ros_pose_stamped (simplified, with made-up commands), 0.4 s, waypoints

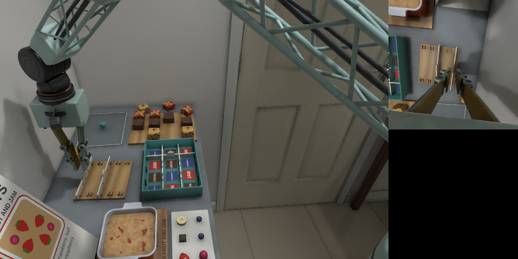R 836 -475 84, 0 0 -100, 100 -5 0, 16. Camera 534 184 677, -7 -80 -59, -100 9 0
pose: {position: {x: 0.8362, y: -0.4749, z: 0.0840}, orientation: {x: 0.724, y: 0.689, z: -0.001, w: 0.000}}
gripper: {position: 0.0160}

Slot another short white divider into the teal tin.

pose: {position: {x: 0.8362, y: -0.4750, z: 0.0378}, orientation: {x: 0.725, y: 0.689, z: -0.001, w: 0.000}}
